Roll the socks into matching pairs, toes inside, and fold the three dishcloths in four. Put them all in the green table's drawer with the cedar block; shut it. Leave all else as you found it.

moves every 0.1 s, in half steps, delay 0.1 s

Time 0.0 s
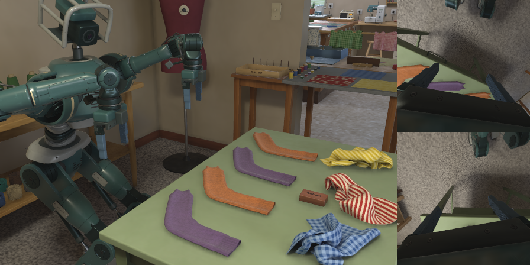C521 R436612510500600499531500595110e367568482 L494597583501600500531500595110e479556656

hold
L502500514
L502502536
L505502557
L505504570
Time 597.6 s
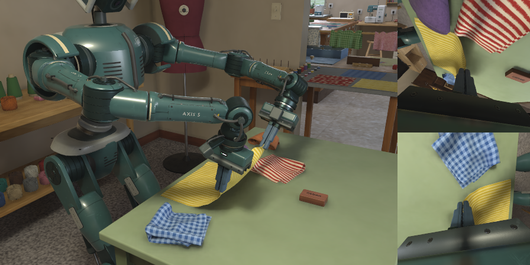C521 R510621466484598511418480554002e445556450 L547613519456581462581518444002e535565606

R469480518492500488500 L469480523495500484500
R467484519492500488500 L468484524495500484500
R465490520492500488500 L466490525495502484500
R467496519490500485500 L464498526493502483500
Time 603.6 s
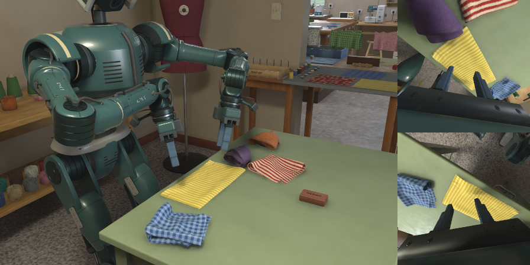C521 R482620503520597485491517598050e434568445 L517619526480596483512485402052e534566610

R523520531508530502505 L494518458507530500500
R523520531509528503500 L494518458507530500500
R524520530509528503500 L494518458507530500505
R524520530508530502500 L494518458506530501500
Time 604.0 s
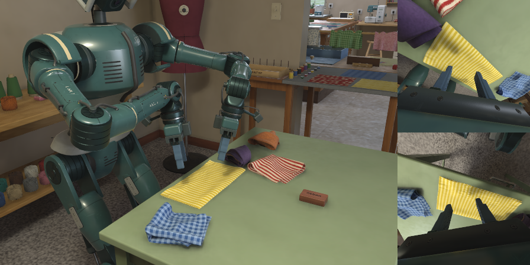C521 R487625509514598487512511599055e440573451 L516622517477597493489490401057e533567596

R523518528508530502504 L495518460504530499500
R520516527508530502500e520514523 L496516464506530498500
R519514526508530502503 L495514467507532500504
R514512522508530502500 L497512473507532500500
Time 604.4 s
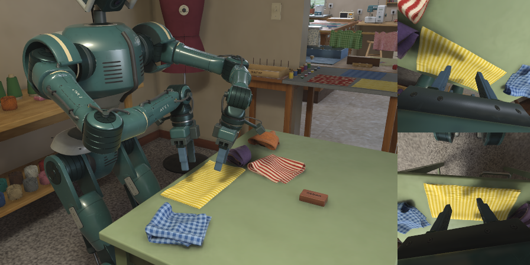C521 R491628515511599490533506594062e445577457 L515626509476597503467495406061e530568582

R512510518508528502500 L500510478506530501500
R509508513508528502500 L500506486506530501500
R506506508508528502500 L500504493506528498500
R502502503506518501500 L499502496504518499500
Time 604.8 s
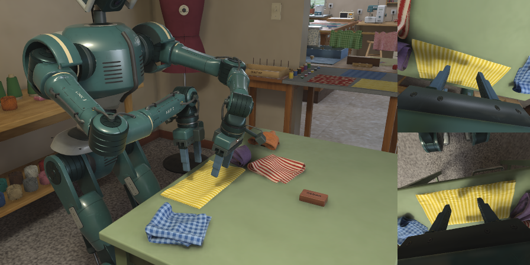C521 R493630518507600494552501585062e446581460 L514627506478597513447499415061e527568574

R501500502503506501503 L500500500502506499503
hold
L500500500
hold
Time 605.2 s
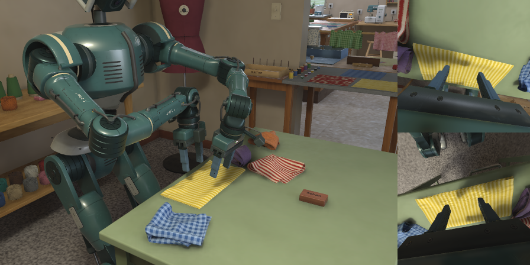C521 R493630518507600495555500584065e446581460 L514627506479597514445500416064e527567573

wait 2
R502510499 L500510500
R502520499 L500522500
R502530499 L500532500
R502534499 L499534503
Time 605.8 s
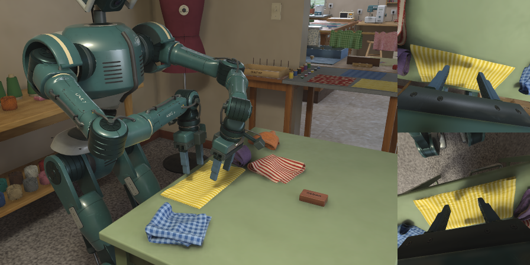C521 R494634518507600495555500584065e445583460 L515631506479597514445500416064e526569573

R503534498 L499534503
R503530498 L500532500
R502524499 L500526500
R503516501 L500518500
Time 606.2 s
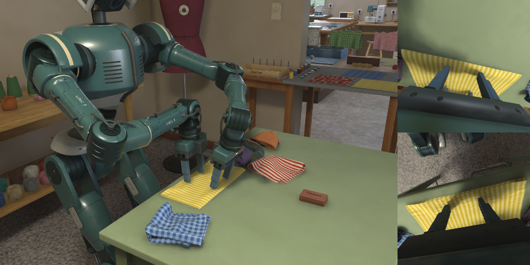C521 R494640518507600495555500584065e444585461 L514638506479597514445500416064e525572572

R501508502
R500506500500500500497 L500504500500500500497
R500506500502500499496 L500502500500500500496
hold
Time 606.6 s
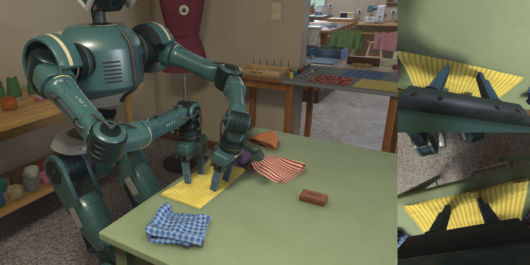C521 R494640518507600495555500584061e444585461 L514639506479597514445500416060e525573572

R500506500500500500503 L501502502500500500503
hold
hold
hold
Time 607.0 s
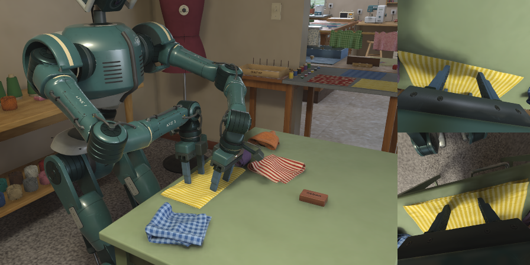C521 R494640518507600494554501584064e444585461 L514639506479597514445500416063e525573572

R499506498502500499500 L502504499
R499508498502500499490 L502506499501500502490
R500508500502500499490 L500506500501500502490
R500508500502500499490 L501506502500500500490
R500508500500500500490 L501506502500500500490
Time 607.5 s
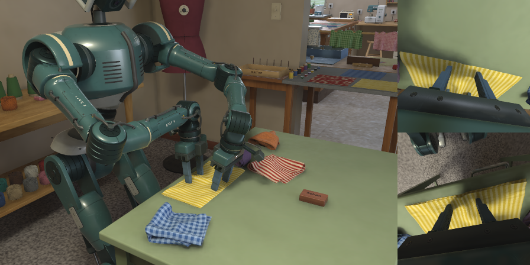C521 R494640518508600495554500584049e444585461 L515639506478597514445500416053e524573572

R500508500501500502490 L501506502500500500490
R501508502503500501490 L500506500500500500490
R500508500502500499490 L500506500500500500490
R498508501500502500490 L500506500500500500490
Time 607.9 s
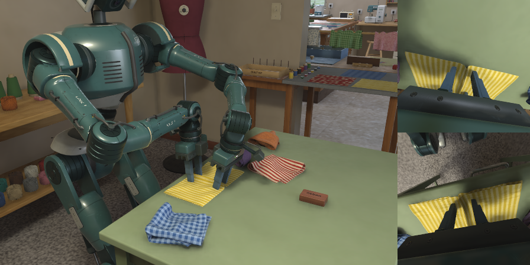C521 R495640518507600495554500584030e444586461 L515639506479597514445500417034e525573572

R498508501500502500490 L500506500500500500490
R500508500500500500490 L501506502501500502490
R499508498502500499490 L501506502501500502490
R499508498501500502492 L500506500500500500492
